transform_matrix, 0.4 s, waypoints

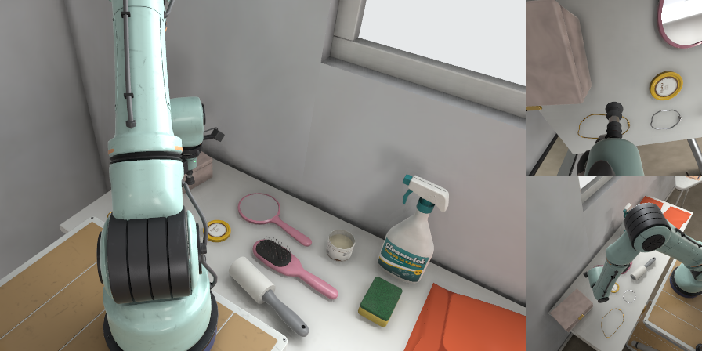R 632 211 88, 0 1 -100, 0 -100 -1, 40. Camera 15 -364 814, 66 39 -64, 55 -83 6
matrix: 1.000 0.004 0.005 0.632 0.004 -1.000 0.007 0.211 0.005 -0.007 -1.000 0.088; gripper: 0.040

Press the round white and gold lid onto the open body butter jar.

matrix: 1.000 0.003 0.003 0.615 0.003 -1.000 0.003 0.152 0.003 -0.003 -1.000 0.064
